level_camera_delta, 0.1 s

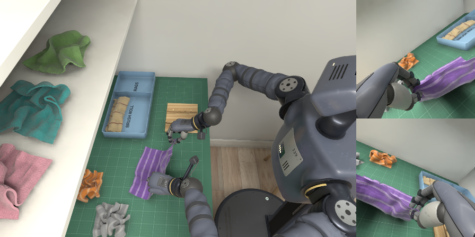R -15 924 618, -26 96 -14, -93 -21 29, 0, tips 16 42 123, 23 55 125, 6 54 125, -10 43 56, -22 42 51. L -74 925 425, -13 96 26, 93 21 -29, 0, tips 15 -41 123, 23 -54 125, 6 -55 124, -10 -43 56, -22 -42 51. Base. Camera 1840, 0 78 63, 100 0 0

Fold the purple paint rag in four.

R514509496500500500500t500507497i499497499m500497499r500500500l500500500 L514510496500500500500t501493498i499503498m500502499r500500500l500500500 B500500500
